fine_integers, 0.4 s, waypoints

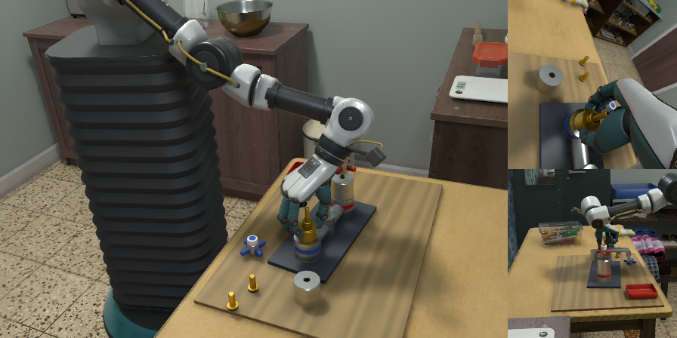R 456 -456 89, 0 0 -100, -84 -54 0, 29, tips 16 25 124, 24 68 125, 6 69 125, -10 40 63, -21 40 56. Base. Camera 512 -1253 682, -16 85 -50, 99 15 -7
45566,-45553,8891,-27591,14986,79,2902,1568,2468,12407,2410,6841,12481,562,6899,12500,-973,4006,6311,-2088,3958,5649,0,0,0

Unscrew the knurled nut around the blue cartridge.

45469,-45520,8917,-30311,8194,53,1356,1715,5673,11214,2123,5210,12012,517,5228,11881,-970,4008,5911,-2075,3984,5372,-5,-19,1
